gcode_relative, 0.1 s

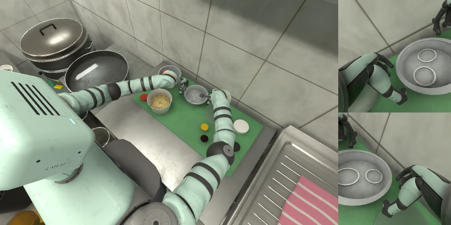R 657 -36 42, -6 25 -97, 97 26 0, 39, tips 13 4 97, 12 75 98, 5 37 62. L 618 112 41, 7 -24 -97, -96 -26 0, 39, tips 13 -4 97, 12 -75 98, 5 -37 62. Base. Camera 129 -221 803, 35 34 -87, 66 -75 -3

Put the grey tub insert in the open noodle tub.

T1 G91 G1 X-0.7 Y1.8 Z-3.8 A0.0 B0.0 C0.0 S40.1
T2 G91 G1 X0.5 Y-1.2 Z-3.3 A0.0 B0.0 C0.0 S40.1
